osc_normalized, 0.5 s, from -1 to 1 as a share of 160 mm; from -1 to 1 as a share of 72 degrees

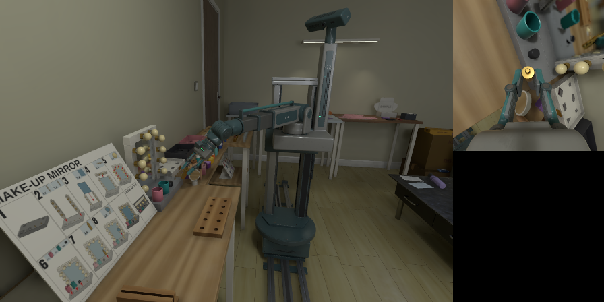R 655 -514 101, 33 -61 -72, -30 -79 53, 20. Base. Camera 1605 -189 492, -94 -15 -29, -16 99 1

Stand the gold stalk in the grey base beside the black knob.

[-0.160, -0.293, 0.056, 0.184, -0.302, -0.356, 1.00, 0.000, 0.000, 0.000]
